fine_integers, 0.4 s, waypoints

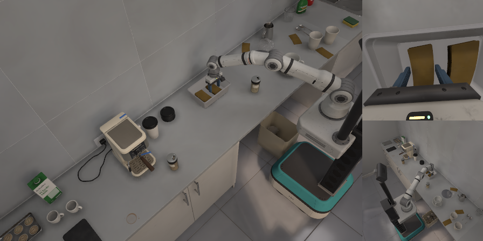R 723 317 27, -1 0 -100, 1 100 0, 65. Base. Camera -269 1291 1534, 50 -34 -80, -66 -74 -11
72276,31749,2731,-190,-31304,-33,6474,0,0,0

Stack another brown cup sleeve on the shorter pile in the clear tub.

72289,31704,5783,-258,-31299,-33,7426,18,-1,1
